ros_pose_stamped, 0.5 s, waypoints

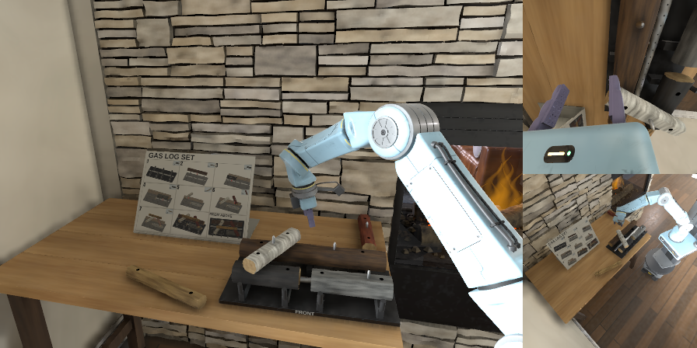R 568 -297 155, -17 -13 -98, -62 79 0, 64. Base. Camera 189 520 615, 52 -78 -33, -84 -55 -2
pose: {position: {x: 0.5681, y: -0.2974, z: 0.1547}, orientation: {x: 0.325, y: -0.940, z: 0.033, w: 0.101}}
gripper: {position: 0.0642}
base: {forward: 0.0000, left: 0.0000, turn_left: 0.000}

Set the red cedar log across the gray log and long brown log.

pose: {position: {x: 0.5513, y: -0.3798, z: 0.1421}, orientation: {x: 0.034, y: -0.997, z: 0.002, w: 0.069}}
base: {forward: -0.0002, left: -0.0001, turn_left: 0.000}
